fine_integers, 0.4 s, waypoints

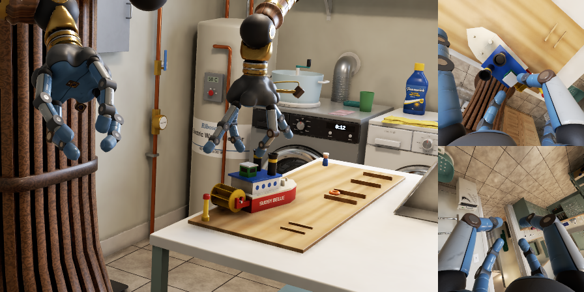R 566 -543 278, 63 -39 -67, 74 3 68, 56, tips 0 -38 179, 38 0 179, 0 38 179, -38 0 179. L 546 63 158, 1 0 -100, 97 -25 1, 42, tips 0 31 179, 146 0 157, 0 -30 179, -144 0 160. Base. Camera 1259 -1305 498, -49 84 -22, 86 52 6
56576,-54335,27844,17424,15335,2979,5647,0,-3826,17919,3782,-5,17879,34,3781,17863,-3766,-24,17914,54583,6303,15845,24819,19217,75,4174,0,3112,17912,14599,-1,15746,17,-3023,17873,-14371,4,15967,0,0,0

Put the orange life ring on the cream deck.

56551,-54333,27853,17427,15337,2980,5628,0,-3821,17920,3776,-5,17872,31,3788,17858,-3748,-19,17912,54599,6255,16490,24819,19217,71,4231,0,3103,17912,14591,-1,15755,17,-3038,17873,-14640,4,15709,-5,-8,2
